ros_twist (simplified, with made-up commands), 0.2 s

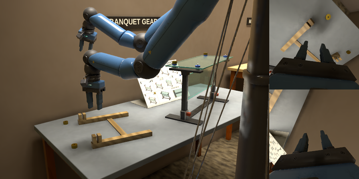R 731 -379 406, 36 -38 -85, 93 13 33, 42. L 562 -65 177, 0 0 -100, 97 -25 0, 42. Base. Camera 140 936 532, 22 -94 -25, -98 -22 -2

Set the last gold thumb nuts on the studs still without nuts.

right_twist: {linear: {x: 0.000, y: 0.000, z: 0.000}, angular: {x: 0.00, y: 0.00, z: 0.00}}
right_gripper: {position: 0.042}
left_twist: {linear: {x: 0.000, y: 0.000, z: 0.000}, angular: {x: 0.00, y: 0.00, z: 0.00}}
left_gripper: {position: 0.042}
cmd_vel: {linear: {x: 0.114, y: 0.051}, angular: {z: 0.17}}
